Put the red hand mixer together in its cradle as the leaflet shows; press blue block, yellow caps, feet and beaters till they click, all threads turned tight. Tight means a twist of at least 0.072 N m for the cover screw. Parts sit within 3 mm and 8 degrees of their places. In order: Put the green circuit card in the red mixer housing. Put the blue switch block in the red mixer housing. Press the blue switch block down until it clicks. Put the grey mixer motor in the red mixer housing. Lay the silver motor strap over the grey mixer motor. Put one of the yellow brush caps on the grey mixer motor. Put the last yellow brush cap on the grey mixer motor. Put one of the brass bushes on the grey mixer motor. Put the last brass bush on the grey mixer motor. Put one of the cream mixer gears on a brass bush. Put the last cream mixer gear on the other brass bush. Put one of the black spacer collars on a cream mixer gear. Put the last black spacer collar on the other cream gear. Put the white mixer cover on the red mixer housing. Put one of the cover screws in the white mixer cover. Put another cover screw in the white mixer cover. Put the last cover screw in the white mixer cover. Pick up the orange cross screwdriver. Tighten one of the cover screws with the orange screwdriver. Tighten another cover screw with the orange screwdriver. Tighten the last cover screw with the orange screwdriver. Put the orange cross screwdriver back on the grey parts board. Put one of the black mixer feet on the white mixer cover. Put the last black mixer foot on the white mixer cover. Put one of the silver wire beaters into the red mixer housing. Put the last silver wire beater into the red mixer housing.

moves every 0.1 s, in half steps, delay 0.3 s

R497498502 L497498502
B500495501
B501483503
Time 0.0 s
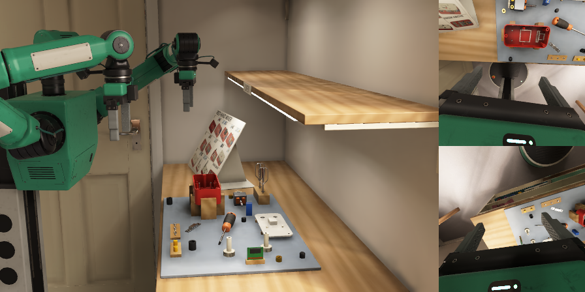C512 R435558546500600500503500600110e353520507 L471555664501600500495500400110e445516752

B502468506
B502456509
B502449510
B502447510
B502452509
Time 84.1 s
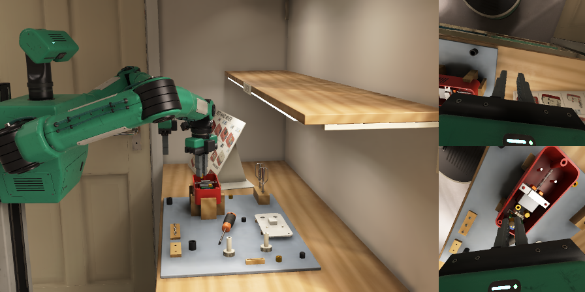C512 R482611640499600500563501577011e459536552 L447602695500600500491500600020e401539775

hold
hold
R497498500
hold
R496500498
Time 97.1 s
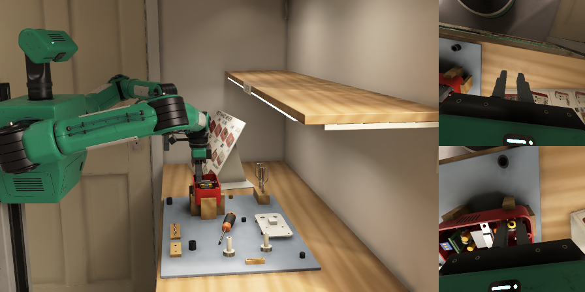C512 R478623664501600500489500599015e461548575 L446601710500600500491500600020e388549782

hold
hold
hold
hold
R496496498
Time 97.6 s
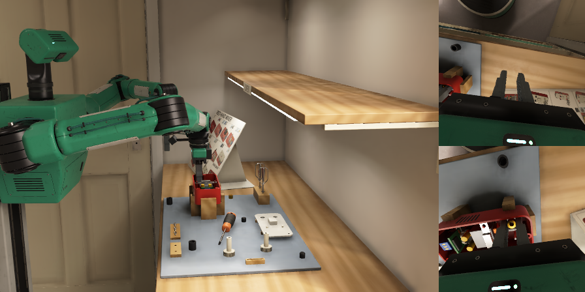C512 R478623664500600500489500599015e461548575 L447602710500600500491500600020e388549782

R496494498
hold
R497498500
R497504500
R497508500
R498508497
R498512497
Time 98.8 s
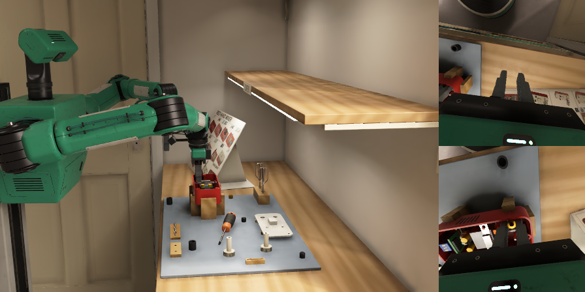C512 R478624665501600500489500599015e461548575 L446601710500600500491500600020e388549782

R496496498500500500500
hold
hold
R498498497
R495496496
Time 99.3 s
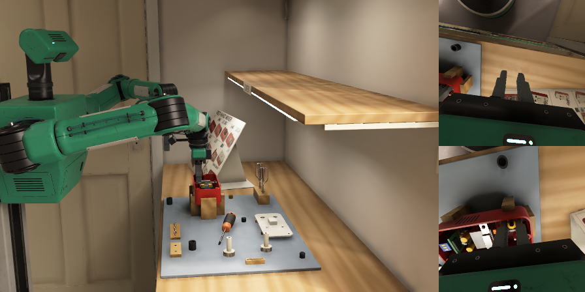C512 R478623665500600500489500599015e461548575 L446601710500600500491500600020e388549782

hold
hold
R499502498
R499506498
R499508498
R499510498
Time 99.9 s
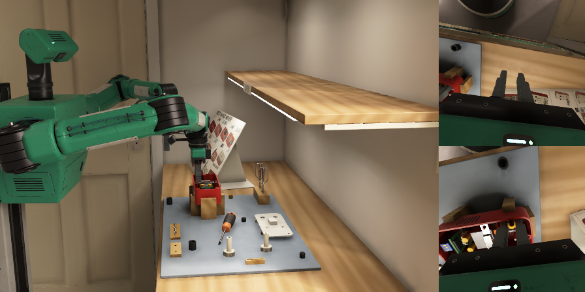C512 R477623664500600500489500599015e461548575 L446602710500600500491500600020e388549782

R499514498
R499518498498500501500
R499520498
R499500498500500500500
hold
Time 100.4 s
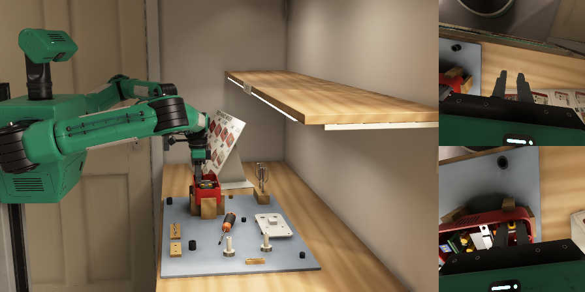C512 R477624664501600500489500599014e461549575 L446601710500600500491500600020e388549782

R499500498
hold
hold
hold
R496500498500500503507
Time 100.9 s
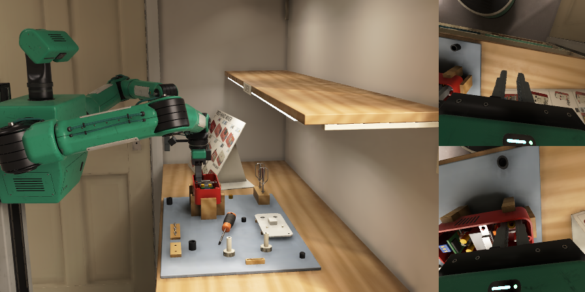C512 R478624665500600500489500599014e461549575 L447602710500600500491500600020e388549782

R496500498500500510500
R496500498500500517500
R497500500498500518500
R499502498499500516500
R499506498499500508500
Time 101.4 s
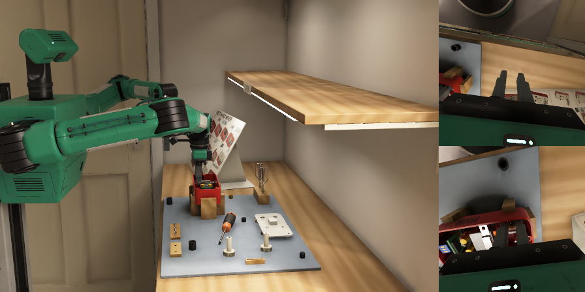C512 R477624665493600500489500599014e462551575 L446602710500600500491500600020e388549782

R499510498
R499516498
R499498498
R499492498500500500507
hold
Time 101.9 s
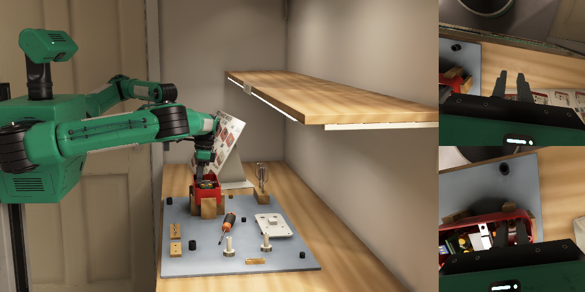C512 R477625665486599498490500599015e462554577 L446601710500600500491500600020e388549782

hold
R498496497
hold
R499498498502500499508
R499498498501496494500
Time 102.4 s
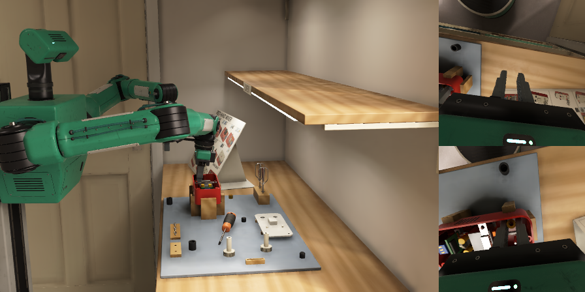C512 R477625665486599498490500599015e462554577 L446602710500600500491500600020e388549782

R502498499501492492500
R502496499502490489500
R502498499502490486500
R503498498502490486500
R503498498502492489500
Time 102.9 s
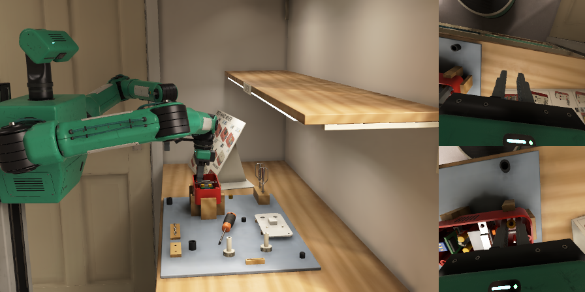C512 R478624665492600499485500599015e462552576 L447602710500600500491500600020e388549782

R502496499503496493500
R499498498500498497500
hold
hold
hold
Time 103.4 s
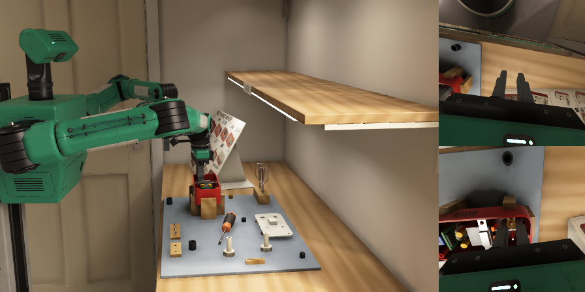C512 R479624665500600500479500598015e462550575 L447602710500600500491500600020e388549782

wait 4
R496496498500508500500
R495494496501518504500
R495494496499530516500
R494496495499540526500
R495498496500540534500
R495498496502534538500
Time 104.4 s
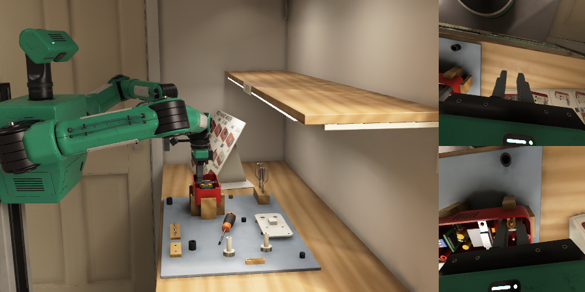C512 R478624665497600500488500599015e462551575 L446602710500600500491500600020e388549782

R495498496505522538500
R495500496506510535500
R496498498505504524500
hold
hold
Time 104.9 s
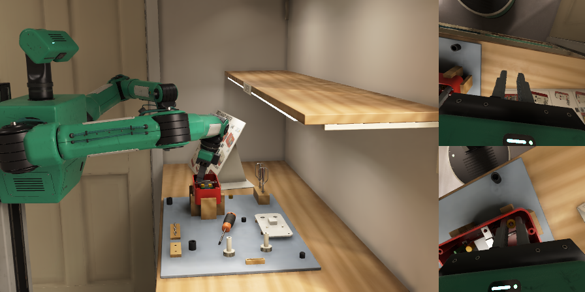C512 R478624664466594506517500599015e463561575 L447602710500600500491500600020e388549782

R496498498
hold
R498498501
hold
R498500501
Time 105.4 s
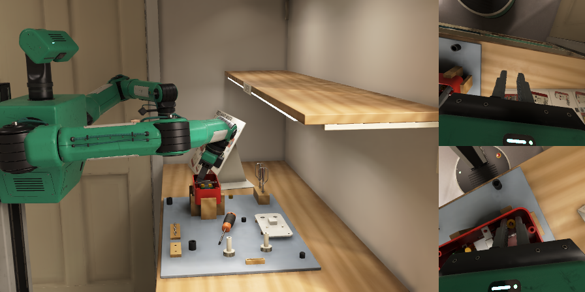C512 R477624665460591507518500598015e463563575 L446602710500600500491500600020e388549782

R497502500
R496506498
R498508497
R499508498
R499506498
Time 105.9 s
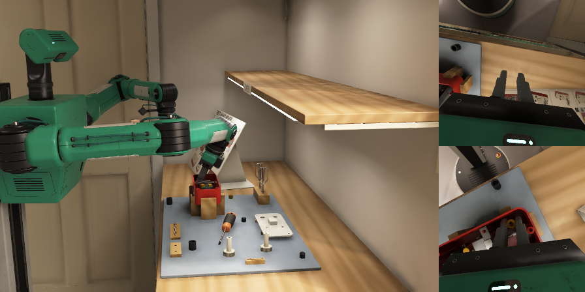C512 R477624665460591507518500598015e463563576 L447602710500600500491500600020e388549782

R496504498
hold
hold
hold
R498500497499498496500
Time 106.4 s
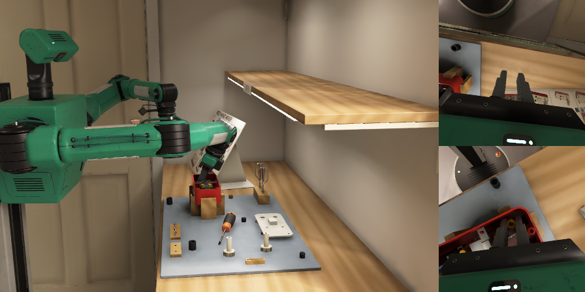C512 R477626665460591507518500598015e463564576 L447602710500600500491500600020e388549782

R498502497498492487500
R500504497497488482500
R500504497497486478500e497476510
R500506497498486477500
R500506497498486477500
R500504497498484477500
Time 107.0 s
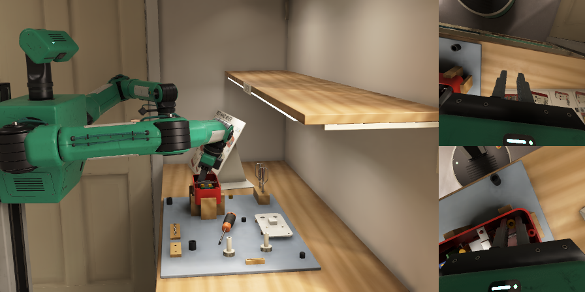C512 R478627665468595504512500599015e463560576 L446602710500600500491500600020e388549782

R500502497500480476500
R502502499501476474500
R500502500501474474500
R500502500502476482500
R497504500499484491500
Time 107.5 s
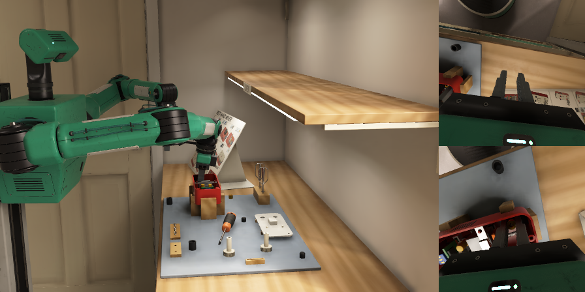C512 R479628664489599500496499600015e462554576 L447602710500600500491500600020e388549782

hold
R497502500500498500500
hold
hold
hold
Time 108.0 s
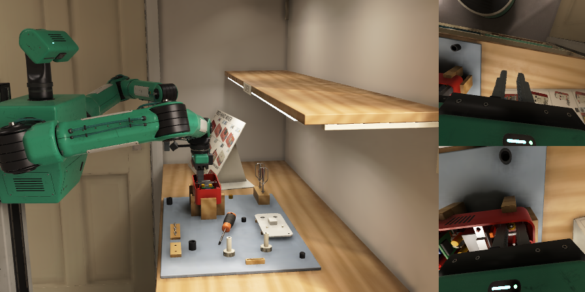C512 R479629665500600499482501598015e462552576 L447602710500600500491500600020e388549782

R496500498500500500510
R494500499500500500505
R496498498
hold
hold
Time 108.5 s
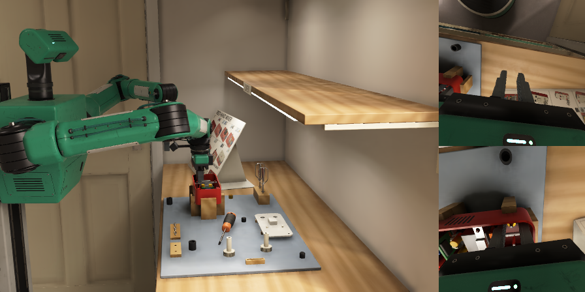C512 R479629665500600499482501598020e462553576 L447602710500600500491500600020e388549782

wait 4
R498494497
R496478498
R497456500
R499440498
R498434494e494464495 L502498496500504500512
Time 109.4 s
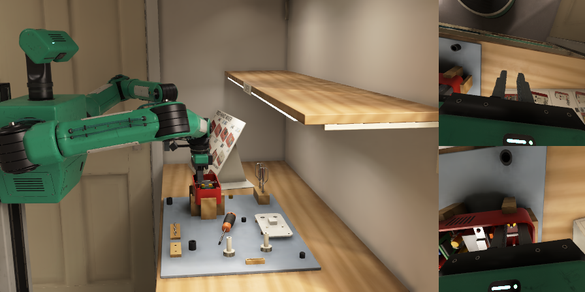C512 R478627665500600499482501598020e462552575 L447602710500600500491500600020e388549782

R496440481e494466482 L520496486500524500500
R494448465e497472468 L541494475500548500500
R491456440e498476442 L554496469500560500500
R488462418e496474422 L557500467499564498500
R485468403e493476407 L556502468499564498500
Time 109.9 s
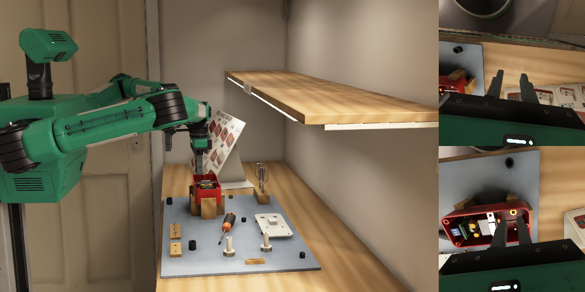C512 R478612661500600499482501598020e461543571 L451601707500600500510500600032e393546779

R482474400500500500500e489482402 L556502468499564498500
R483480397e485490400 L557504469499564498500
R483484394500500500500e479492402 L557506469499564498500
R483488394e475494403 L557508469499566498500
R483488394e470498403 L556510468500566497500
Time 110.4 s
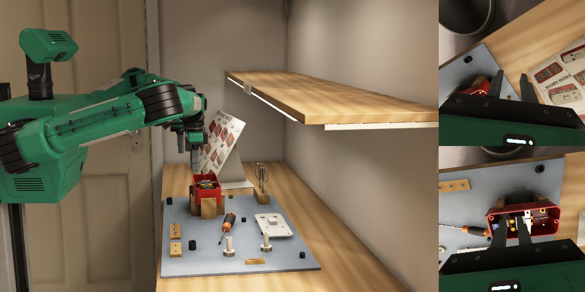C512 R474604637500600500482500598020e458536546 L467602699500600499564501576032e409540771

R483492394e465502402 L554512469502564499500
R484494391e459504409 L557514469500564500500
R483494394 L557516469499564498500
R483494394 L554522469499564498500
R483496394497500500500 L554526469499564498500
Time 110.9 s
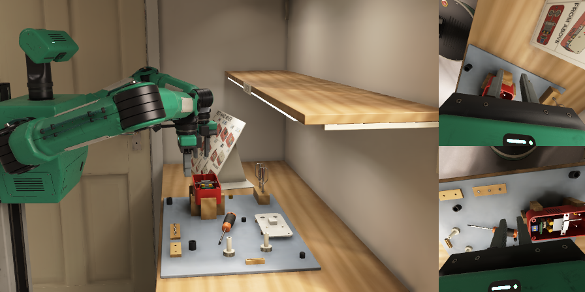C512 R470602608500600501482499598020e449535518 L483605691499600500597501525032e424539761

R483496394e440514415 L557532469499564498500
R484496396e435516419 L557540469499564498500
R483498394e430520422 L555550471499564498500
R482500395e425524426 L547566474500556500500
R482500400e426526435 L537576479500544500500
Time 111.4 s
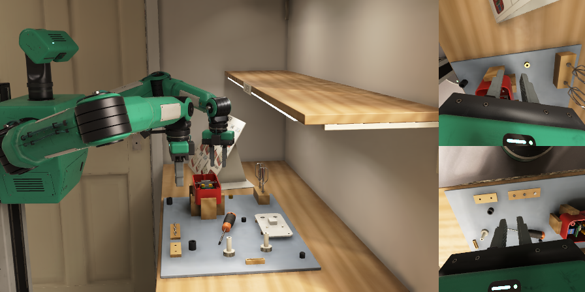C512 R466601580500600500482500598020e432539493 L499614683500600500594500466032e437545751

R487500416e437522449 L521574488499526498500
R489500437e452518463 L507558495499512498500
R491500467 L500532503500504497500
L500508503
L498500501
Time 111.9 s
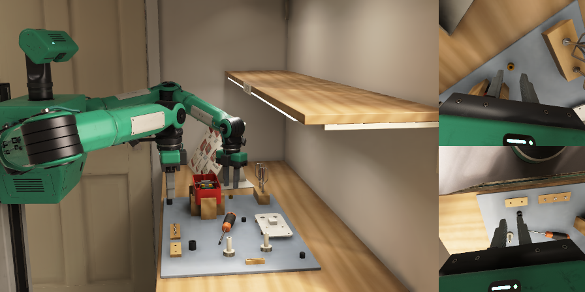C512 R463601556500600501482499598020e413546477 L508632678499600500577501436032e445555743

hold
hold
hold
L497498502
R498498504 L498498504
hold
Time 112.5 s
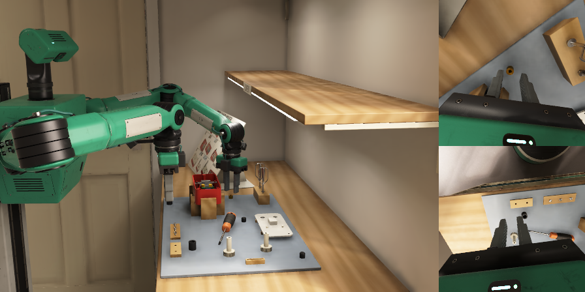C512 R462601555500600500482500598020e412546476 L508634678500600500577500436032e445555743

hold
hold
L495508503
L493520505
L495526503
L497524502
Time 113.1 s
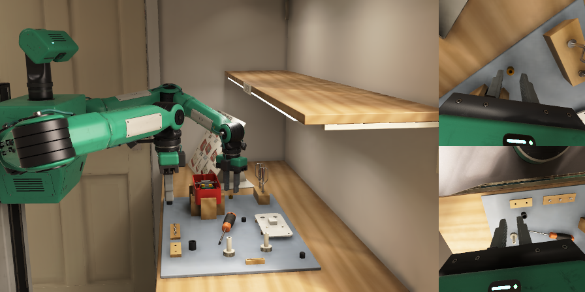C512 R463601555500600500482500598020e413546477 L508634678500600500577500436032e445555743

L498514501
hold
hold
L497498500500500500468
hold
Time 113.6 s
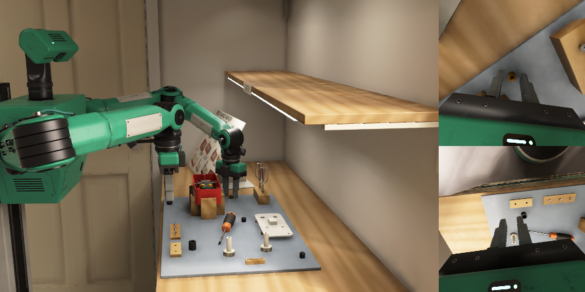C512 R463601555500600500482500598020e413546477 L508639679500600500577500436032e445558743

hold
L498498501
hold
hold
L498466501e499482498
